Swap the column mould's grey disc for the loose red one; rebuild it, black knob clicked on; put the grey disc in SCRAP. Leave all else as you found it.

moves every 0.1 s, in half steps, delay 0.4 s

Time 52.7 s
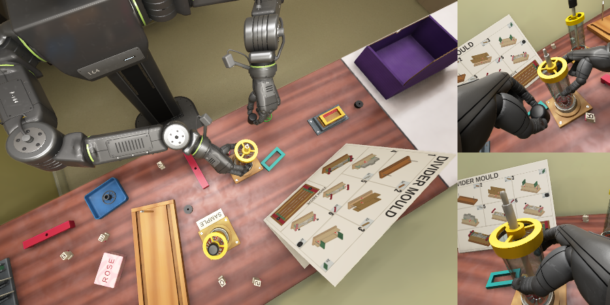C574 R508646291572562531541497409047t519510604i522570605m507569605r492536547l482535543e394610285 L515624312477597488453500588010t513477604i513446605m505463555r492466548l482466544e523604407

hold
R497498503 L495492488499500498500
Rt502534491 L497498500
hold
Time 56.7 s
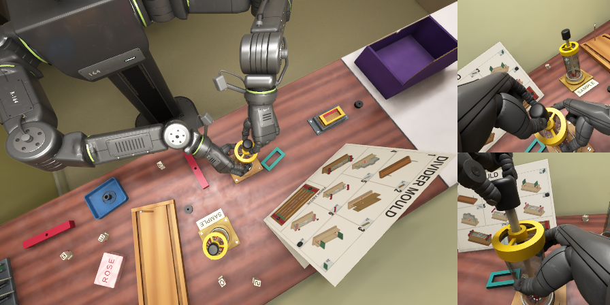C574 R508645291572562531541498409047t516510604i520570605m505569605r492536547l482535543e394609285 L510618292476596488459501591010t513476604i513446605m506462552r491464547l482465543e522599389

Rt504534491m500483496 L497500500
L497500500
L497500500
hold
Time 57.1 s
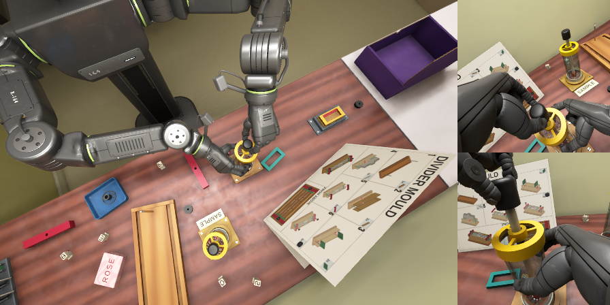C574 R508645291572562531541498409047t516510604i520570605m505569605r492536547l482535543e394609285 L510617292476596488459501591010t513476604i513446605m506462552r491464547l482465543e522599389

hold
L497498503
hold
hold
hold
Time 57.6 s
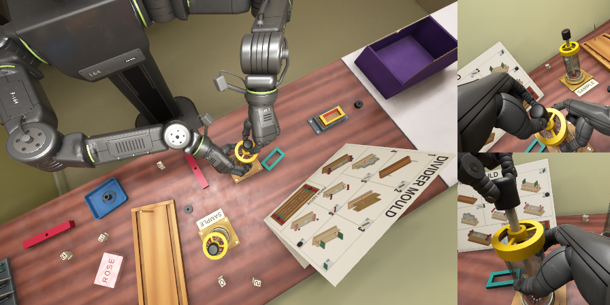C574 R508645291572562531541498409047t517510604i520570605m506569605r492536547l482535543e394609285 L510617292476597489458500591010t513476604i513446605m506462552r491464547l482465543e522599389

Rt502521496i498489499m499490498 Lt502480493i503520492
Rt500504500i500498500m500498500 Lt500496499i500504499
Rt500499500i500501500m500501500 L497500500t500501500i500499500
Rt500499500i500502500m500502500 Lt500501500i500499500
Rt501499500i500502500m500502500 Lt500501500i500498500
Rt501498500i500502500m500502500 Lt500502500i500498500
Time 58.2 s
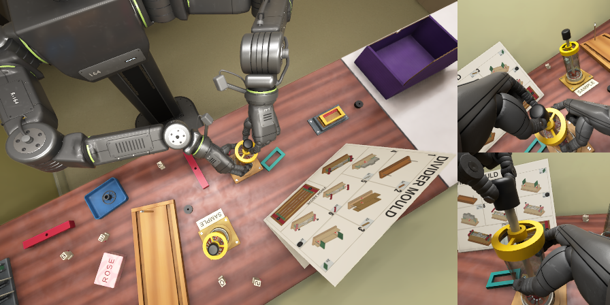C574 R508645291572562531541498409048t517509604i520570605m505569605r492536547l482535543e394609285 L510617292476597489458500591010t512477604i513446605m506462552r491464547l482465543e522599389

Rt500492499i500507500m500507500r500500501l500499502 Lt500508500i500493500m500501503r500500501l500501502
Rt498489500i500512500m500512500r500497503 Lt500513500i500487500m500501505r500503503l500501503
Rt497488500i500513500m500514500r500498505l501498505 Lr500502505l501502504
Rt497493500m500509500r500499503l500500503 Lm500500505r500501503l501501504
Rt498497500i499502500m500503500r500500502l500500502 Lm500500505r500500502l500500503
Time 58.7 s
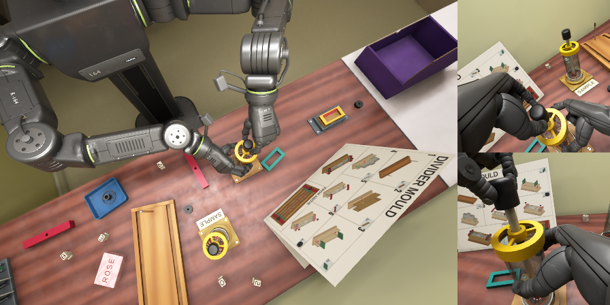C574 R508645291572562531541499409054t517506605i520573605m506572605r492536547l482535543e394609285 L510617292476597489458500591015t512480604i512442605m506462552r491464547l482465543e522599389

Rr500500502l500500501 Lr500500502l500500502
Rt499500500l500500501 Lm500500503
Ri500499500l500500501 Lr500500502l500500501
R489498499r500500502l500500501 L497490503r500500502l500500501
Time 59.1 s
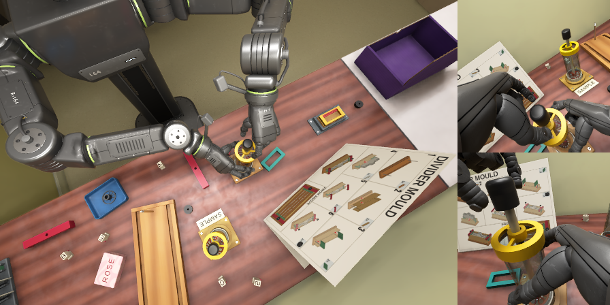C574 R508645291571562532541499409080t514494604i521587605m506585605r492534551l482533547e394609285 L510617292476597489458500591032t512491604i512430605m506463557r492466551l482467547e522599389

R471496490l500500501 L497468503
R449490479r500500502l501499502 L509450508r500500502e496474498
R428478469 L538440521r500500501l501500501e496468511
R419466468 L561444533e498472523
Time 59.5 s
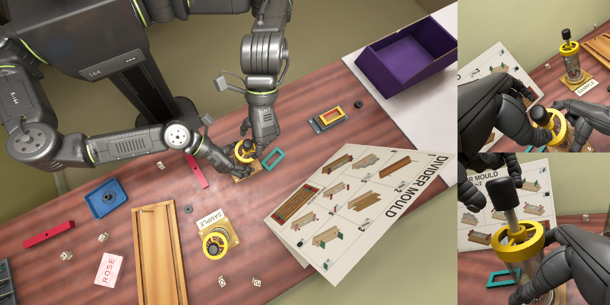C574 R508645291571562532541499409079t513493604i520585605m506585605r492534553l481533548e393609285 L510617292476597489458500591033t512492604i512430605m505463562r492466554l482467549e522599389

R427460472 L569458537e499482527
R447464479 L558474533e500488518
R469476487 L535486520
hold
